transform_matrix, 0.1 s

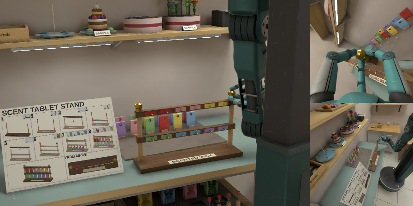R 357 -217 253, 88 48 -1, 0 -1 -100, 26, tips 0 -21 152, 19 11 152, -18 10 152. Base. Camera -740 882 667, 80 -53 -28, -55 -83 -3
matrix: 0.476 -0.004 0.880 0.357 -0.880 -0.012 0.476 -0.217 0.008 -1.000 -0.010 0.253; gripper: 0.026; thumb: 0.000 -0.021 0.152; index: 0.019 0.011 0.152; middle: -0.018 0.010 0.152
base: 0.000 0.000 0.000

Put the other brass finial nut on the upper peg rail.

matrix: 0.476 -0.006 0.879 0.357 -0.879 -0.012 0.476 -0.217 0.007 -1.000 -0.011 0.252; gripper: 0.031; thumb: 0.000 -0.023 0.152; index: 0.022 0.012 0.152; middle: -0.020 0.011 0.152
